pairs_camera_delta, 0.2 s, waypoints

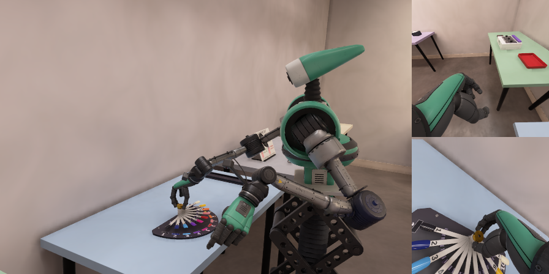R -111 296 1538, -4 98 20, -83 -15 54, 24, tips 15 27 125, 24 66 125, 6 66 126, -9 41 56, -22 42 51. L 18 273 942, -56 78 29, 22 -21 95, 21, tips 15 -22 124, 15 -72 125, 7 -44 74, -9 -40 66, -21 -39 60. Base. Camera 677, 4 -98 -20

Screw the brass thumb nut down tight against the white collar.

R: position x=+0 y=+0 z=+0 rotation rx=+0.2 ry=+0.1 rz=-0.2 grip=+5 thumb thumb_x=+0 thumb_y=-2 thumb_z=-1 index index_x=+0 index_y=+4 index_z=+0 middle middle_x=+0 middle_y=+4 middle_z=+0 ring ring_x=+0 ring_y=+0 ring_z=+0 little little_x=+0 little_y=+0 little_z=+0 | L: position x=+0 y=+0 z=+0 grip=+1 thumb thumb_x=+0 thumb_y=+0 thumb_z=+0 middle middle_x=+0 middle_y=+0 middle_z=+0 ring ring_x=+0 ring_y=+0 ring_z=+0 little little_x=+0 little_y=+0 little_z=+0 | base forward=+0 left=+0 turn_left=+0.0
